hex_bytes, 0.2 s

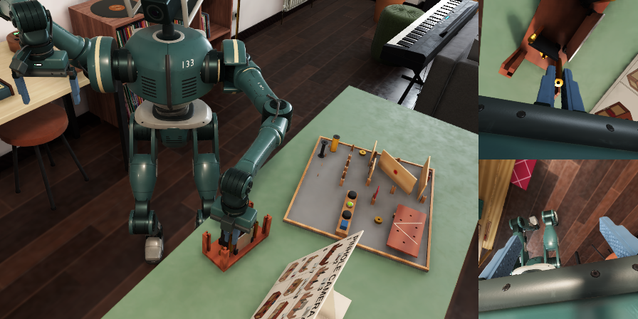R -430 582 867, 0 100 0, -100 0 -10, 110. L 40 880 691, 0 100 0, 91 0 -41, 10. Base. Camera 976, 5 65 76, 100 -7 0

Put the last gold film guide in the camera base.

800800800800800800000800801840800800800FFB800800800
